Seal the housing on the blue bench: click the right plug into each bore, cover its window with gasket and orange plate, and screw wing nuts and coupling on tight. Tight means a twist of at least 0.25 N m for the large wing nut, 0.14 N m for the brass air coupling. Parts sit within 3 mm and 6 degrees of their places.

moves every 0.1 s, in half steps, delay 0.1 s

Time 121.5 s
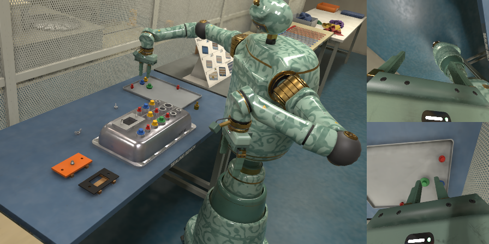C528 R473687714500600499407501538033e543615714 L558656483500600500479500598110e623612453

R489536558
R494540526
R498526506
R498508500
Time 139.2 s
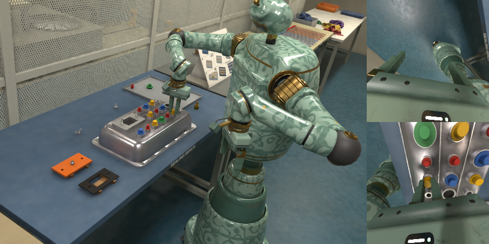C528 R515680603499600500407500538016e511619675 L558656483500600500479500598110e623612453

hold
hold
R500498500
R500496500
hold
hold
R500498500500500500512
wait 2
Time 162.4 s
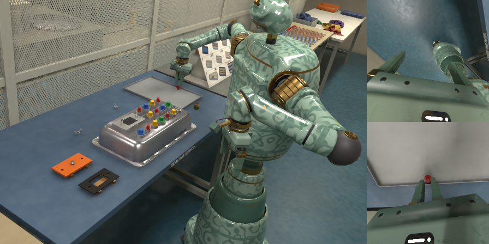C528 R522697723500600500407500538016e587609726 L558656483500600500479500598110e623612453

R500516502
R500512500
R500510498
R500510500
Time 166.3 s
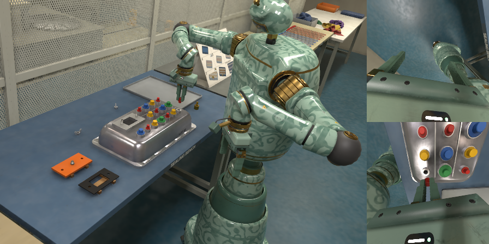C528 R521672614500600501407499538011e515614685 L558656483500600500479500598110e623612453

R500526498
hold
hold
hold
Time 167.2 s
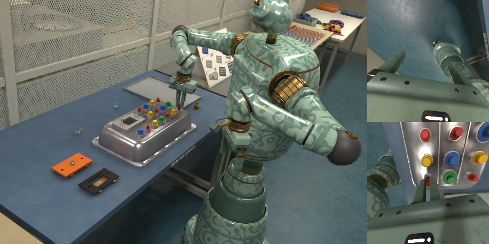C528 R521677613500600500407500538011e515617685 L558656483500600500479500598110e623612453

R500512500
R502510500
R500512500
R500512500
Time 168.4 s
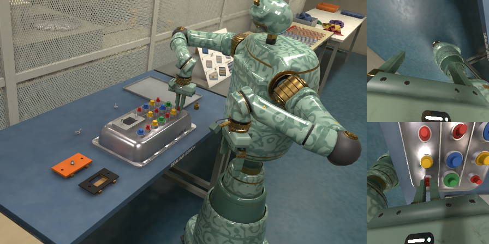C528 R521680613500600500407500538011e516618685 L558656483500600500479500598110e623612453

hold
hold
R500498500
R500496500
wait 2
R500496500500500500512
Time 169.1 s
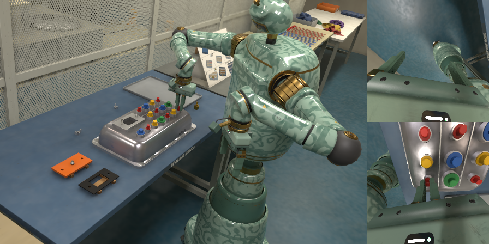C528 R521680613500600500407500538011e516618685 L558656483500600500479500598110e623612453

R500498500
hold
R502494500
R502474500
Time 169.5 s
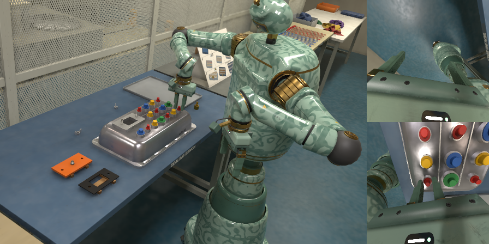C528 R521679613500600500407500538023e516618685 L558656483500600500479500598110e623612453

R500452496500500500540
R492442476500500500540
R482444450500500498540
R471462424500498498500
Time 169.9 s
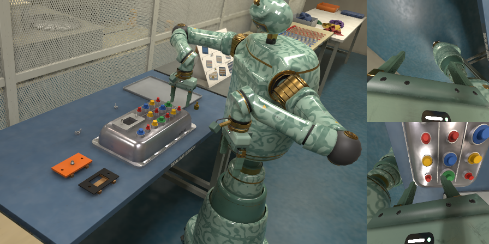C528 R520669610499600500407500538077e513612680 L558656483500600500479500598110e623612453

R467480410500498500500
R465488404
R465488404500498502500
R465488402
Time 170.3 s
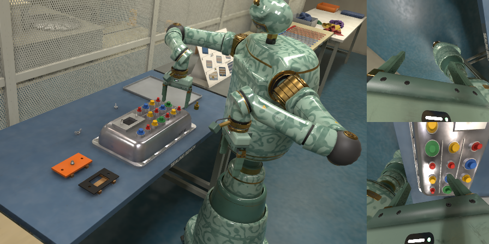C528 R513665591501600500407500537093e507610661 L558656483500600500479500598110e623612453

R465490402498498502500
R463490402498498500500
R465488406
R471490420498498502500
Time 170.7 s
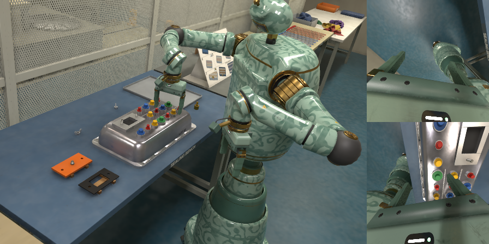C528 R506662570501600501406501535093e506607640 L558656483500600500479500598110e623612453

R477494440
R486498468
R494498490
hold
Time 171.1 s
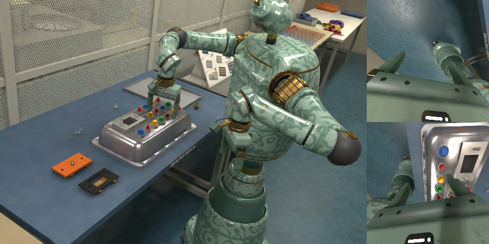C528 R502661560501600500406501534093e507606632 L558656483500600500479500598110e623612453

hold
hold
B502503499
B505507497
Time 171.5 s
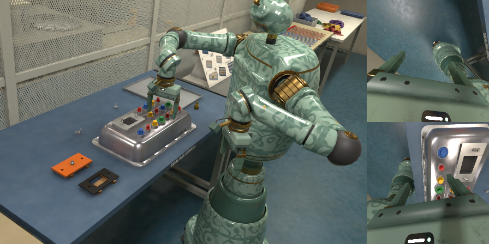C528 R502661560500600500406500534093e507606632 L558656483500600500479500598110e623612452

B508512495
B512517493
B516522491
B519527489
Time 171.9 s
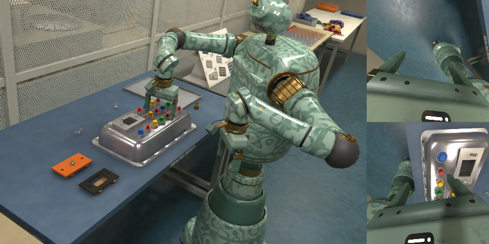C528 R499661555500600500407500536093e505606626 L553656477500600500481500598110e616612444

B521531487
B524534486
B526537485
R500500500 B528540484
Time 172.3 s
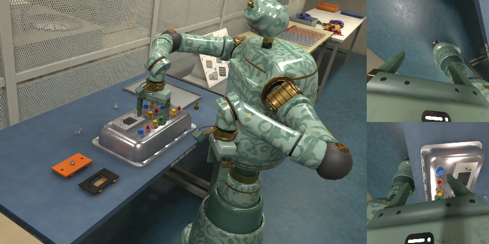C528 R491661544500600500408500540093e499606615 L543656464500600500484500599110e604612428

B529542483
B531543483
B531543483
B531543482
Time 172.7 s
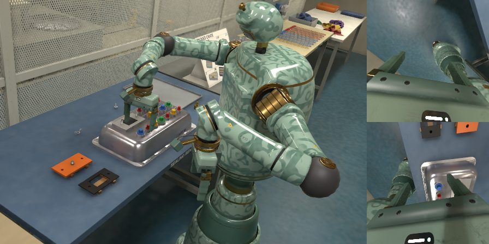C528 R480661530500600500410500544093e492606600 L527656448500600500489500599110e587612409

B530542482
B529540484
B528539484
B525537485
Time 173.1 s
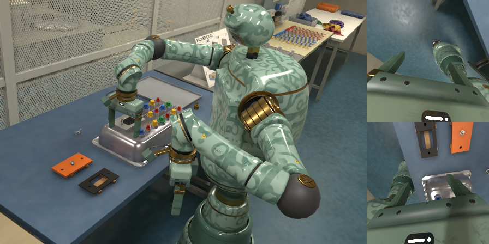C528 R468661517500600500413500548093e484606587 L511656432500600500494500600110e569612391

B523534486
B521530488
B518525490
B515521492
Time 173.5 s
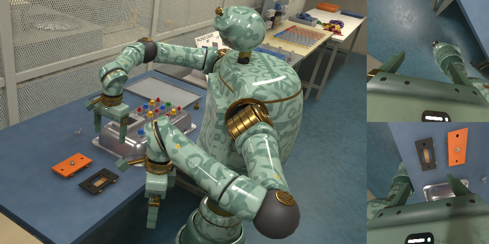C528 R460661508500600500414500552093e479606579 L500656422500600500498500600110e558612381

B511516493
B508511495
B504506498
hold
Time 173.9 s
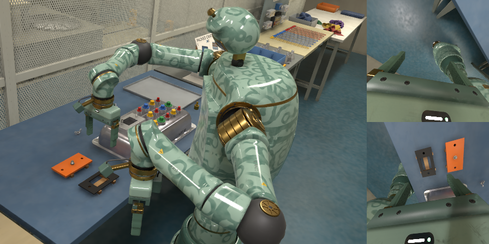C528 R454661503500600500415500553093e475606573 L493656416500600500500500600110e550612373

hold
hold
hold
R500504500
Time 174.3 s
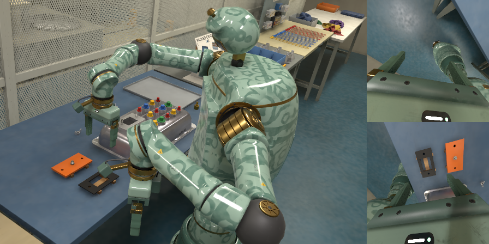C528 R455661503500600500415500553093e475606573 L493656416500600500500500600110e550612373

R502520500
R502542500
R502568500
R502584500
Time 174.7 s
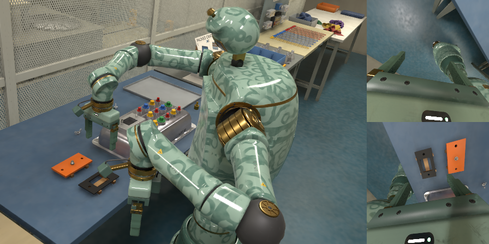C528 R455667503500600500415500553093e475611573 L493656416500600500500500600110e550612373

R502590500
R502588502
R502576502
R502560500
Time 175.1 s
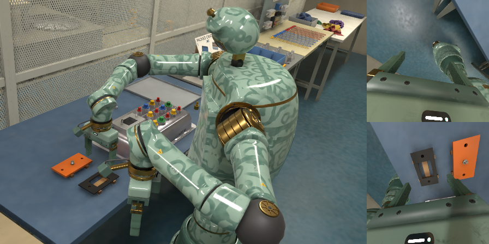C528 R455686503501600500415501553093e476622572 L493656416500600500500500600110e550612373

R502546500
R502538500
R502522502
R500506502
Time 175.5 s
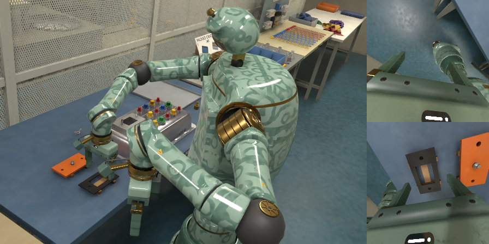C528 R455696503500600500416501553093e477627571 L493656416500600500500500600110e550612373

hold
hold
R502510494
R502524488
R502530490502498500500
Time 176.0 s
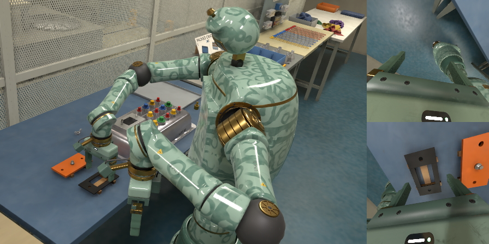C528 R455697502500600500416500554093e477629569 L493656416500600500500500600110e550612373

R502526496
R502516500
hold
hold
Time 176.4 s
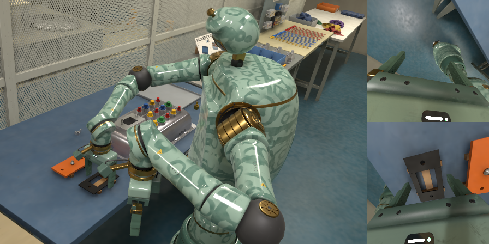C528 R455702501500600501415500553093e478631568 L493656416500600500500500600110e550612373

R500500500500500500476
hold
hold
hold
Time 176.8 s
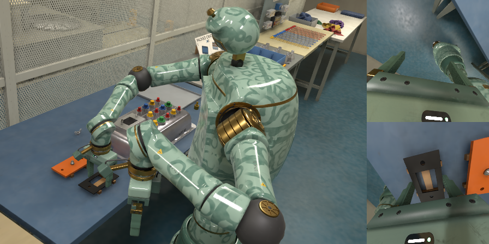C528 R455702501500600501415500553071e478631568 L493656416500600500500500600110e550612373

hold
hold
R502472502
R502444506
R506428528e492464544
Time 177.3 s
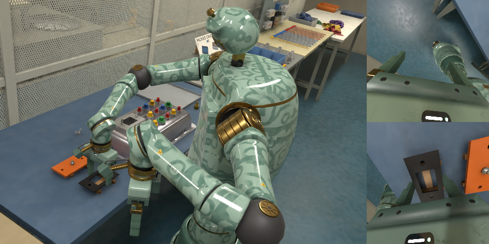C528 R455697502500600501415500553070e477627569 L493656416500600500500500600110e550612373

R510426554498500500500
R515428576
R519432586
R521434592
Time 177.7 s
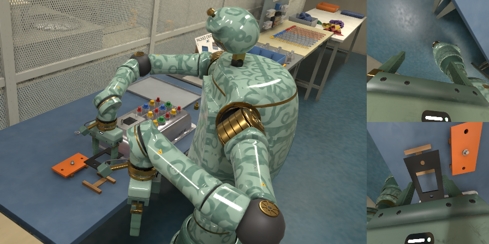C528 R457683513499600499415500553070e476621581 L493656416500600500500500600110e550612373

R521438594
R523448598
R523460604
R525474610
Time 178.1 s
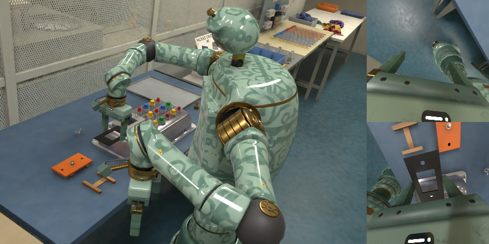C528 R462671536499600499415500553070e482611606 L493656416500600500500500600110e550612373

R525486612
R525492610
R525492610
R523494606
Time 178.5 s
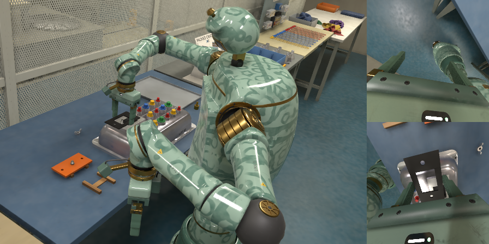C528 R467668559499600499415500553070e496609626 L493656416500600500500500600110e550612373

R521502600
R517518570
R508528534
R502522512
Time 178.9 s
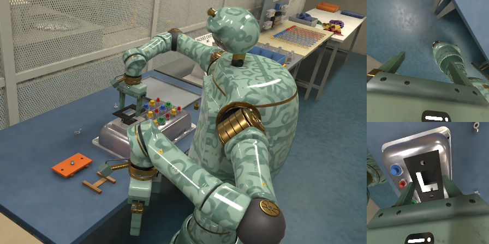C528 R470671574499600500415500553070e508609636 L493656416500600500500500600110e550612373

hold
hold
R502498500
hold
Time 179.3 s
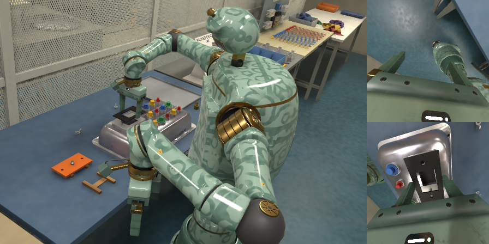C528 R470672574500600500415500553070e508610636 L493656416500600500500500600110e550612373

hold
R500500500
R500502500
R500504500
R502508500
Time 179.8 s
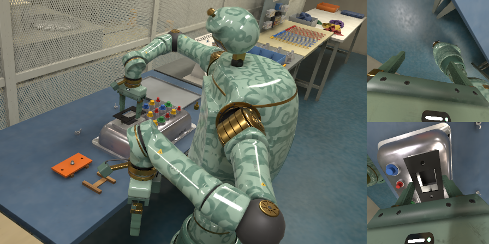C528 R470673574500600500415500553070e508610636 L493656416500600500500500600110e550612373

R502510500
R502510500
R500510500
R500512500
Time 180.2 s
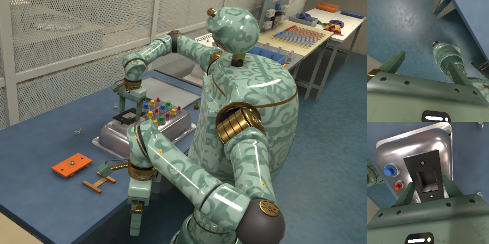C528 R470675574500600500415500553070e508611636 L493656416500600500500500600110e550612373

R500512500
R502510500500500500497
R502510500
R502512500
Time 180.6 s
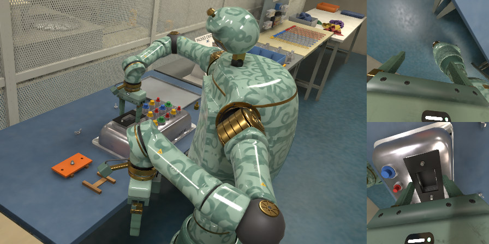C528 R470678574500600500415500553071e507612636 L493656416500600500500500600110e550612373

R500512500
R500510500
R500510500
R502510500
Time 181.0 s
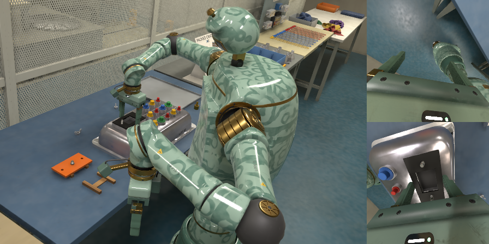C528 R470680574500600500415500553071e507613636 L493656416500600500500500600110e550612373

R500500500
hold
hold
hold
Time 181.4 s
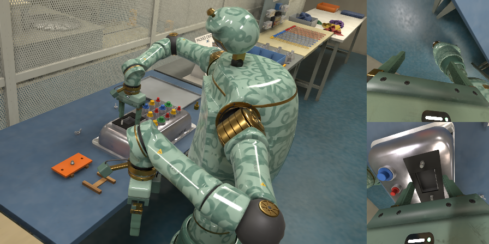C528 R470680574500600500415500553071e507613635 L493656416500600500500500600110e550612373

R502498500
hold
R502498500500500500517
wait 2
R500496500
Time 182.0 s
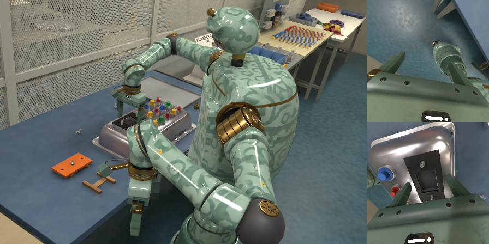C528 R470680574500600500415500553088e507613636 L493656416500600500500500600110e550612373

hold
R500480500
R500456500500500500504
R484448482
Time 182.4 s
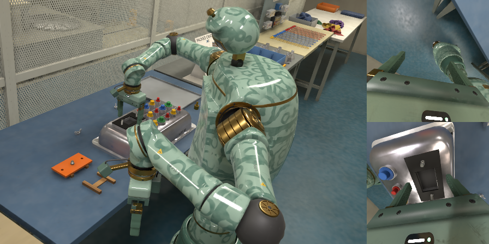C528 R470677574500600500415500553088e507611636 L493656416500600500500500600110e550612373

R466456456
R447476432
R437494421
R433506417
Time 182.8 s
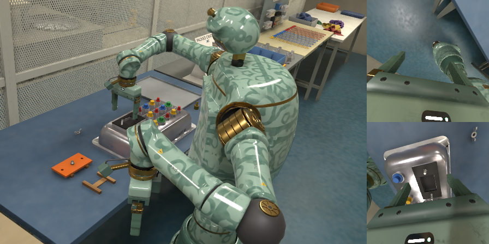C528 R464670566500600500415500553092e499609629 L493656416500600500500500600110e550612373

R433510419
R433518419
R435528419
R435538421500502502500
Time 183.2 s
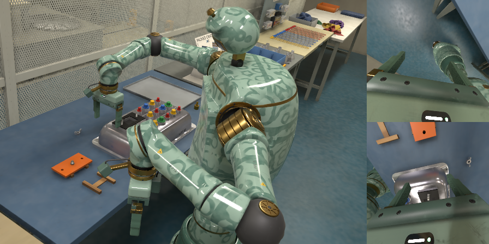C528 R448672546501600500415501553092e483611606 L493656416500600500500500600110e550612373

R435542423
R439544425
R439544425
R445546434
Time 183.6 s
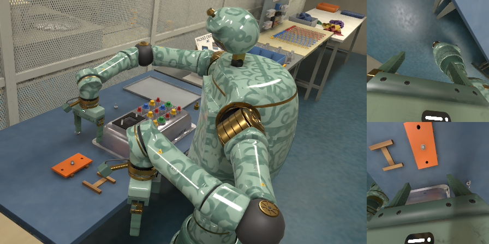C528 R435681530501600500416501554092e476617585 L493656416500600500500500600110e550612373

R456550446
R472550466
R488548486
R496534498
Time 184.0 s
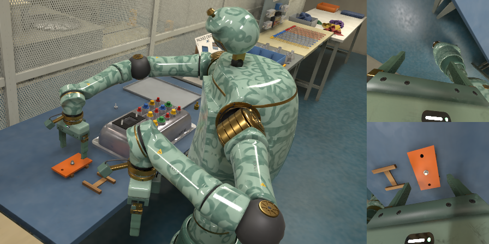C528 R427691519501600500416501554092e476623571 L493656416500600500500500600110e550612373

hold
R500502502
hold
hold
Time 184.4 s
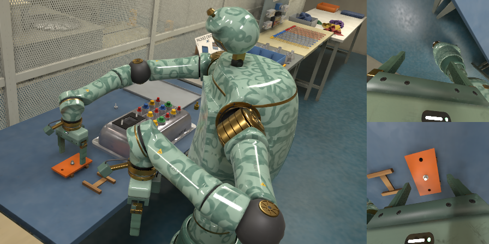C528 R427694519500600500416500554092e476624571 L493656416500600500500500600110e550612373

hold
R504514496
R506528490
R506534490
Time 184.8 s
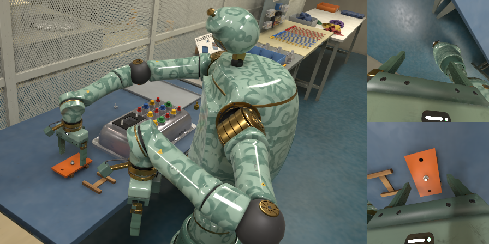C528 R428697519501600500416501554092e477626569 L493656416500600500500500600110e550612373

R502530496500500502500
R500520502
hold
hold
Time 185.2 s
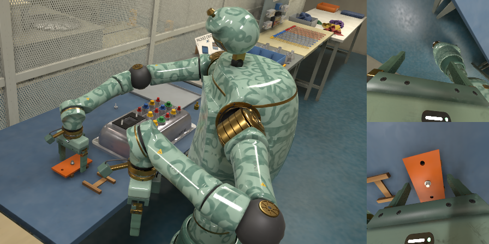C528 R427702518500600500416500554092e477629568 L493656416500600500500500600110e550612373

R502498500500500500468
hold
hold
hold
